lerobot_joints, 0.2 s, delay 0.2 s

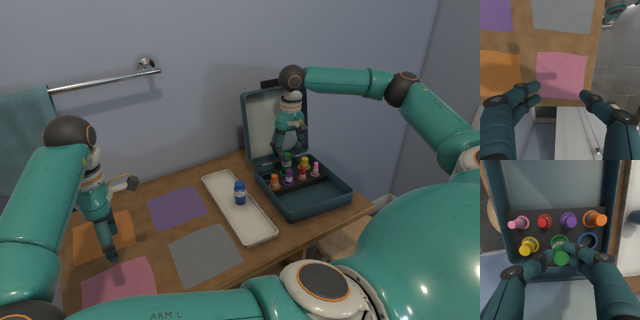R joints 129 60 -74 90 104 -96 -19, 561 -127 89, -2 4 -100, 19 98 4, 14, tips 0 -16 146, 12 12 146, -12 17 147. L joints 120 104 -65 101 -73 105 -157, 472 419 140, 0 1 -100, -99 11 0, 59, tips 0 39 145, 12 -38 147, -12 -38 146. Torso joints 266. Camera -40 427 593, 71 -45 -54, -56 -83 -5
{"right_j1.pos": 128.6, "right_j2.pos": 60.5, "right_j3.pos": -74.0, "right_j4.pos": 90.1, "right_j5.pos": 104.1, "right_j6.pos": -95.9, "right_j7.pos": -19.1, "right_grip.pos": 11, "right_thumb_x.pos": 0.0, "right_thumb_y.pos": -16.5, "right_thumb_z.pos": 145.5, "right_index_x.pos": 11.5, "right_index_y.pos": 11.8, "right_index_z.pos": 146.5, "right_middle_x.pos": -11.5, "right_middle_y.pos": 16.9, "right_middle_z.pos": 146.9, "left_j1.pos": 119.7, "left_j2.pos": 103.9, "left_j3.pos": -65.2, "left_j4.pos": 101.3, "left_j5.pos": -73.1, "left_j6.pos": 104.5, "left_j7.pos": -157.3, "left_grip.pos": 47, "left_thumb_x.pos": 0.0, "left_thumb_y.pos": 38.8, "left_thumb_z.pos": 145.2, "left_index_x.pos": 11.5, "left_index_y.pos": -37.6, "left_index_z.pos": 146.6, "left_middle_x.pos": -11.5, "left_middle_y.pos": -37.6, "left_middle_z.pos": 146.3, "t1.pos": 266.0}

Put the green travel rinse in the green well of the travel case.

{"right_j1.pos": 128.3, "right_j2.pos": 60.5, "right_j3.pos": -74.0, "right_j4.pos": 90.3, "right_j5.pos": 103.9, "right_j6.pos": -95.5, "right_j7.pos": -19.1, "right_grip.pos": 0, "right_thumb_x.pos": 0.0, "right_thumb_y.pos": -6.1, "right_thumb_z.pos": 141.7, "right_index_x.pos": 11.5, "right_index_y.pos": 4.1, "right_index_z.pos": 143.4, "right_middle_x.pos": -11.5, "right_middle_y.pos": 6.0, "right_middle_z.pos": 143.0, "left_j1.pos": 119.7, "left_j2.pos": 103.9, "left_j3.pos": -65.2, "left_j4.pos": 101.3, "left_j5.pos": -73.0, "left_j6.pos": 104.6, "left_j7.pos": -157.3, "left_grip.pos": 47, "left_thumb_x.pos": 0.0, "left_thumb_y.pos": 39.1, "left_thumb_z.pos": 145.2, "left_index_x.pos": 11.5, "left_index_y.pos": -37.7, "left_index_z.pos": 146.7, "left_middle_x.pos": -11.5, "left_middle_y.pos": -38.0, "left_middle_z.pos": 146.3, "t1.pos": 266.0}
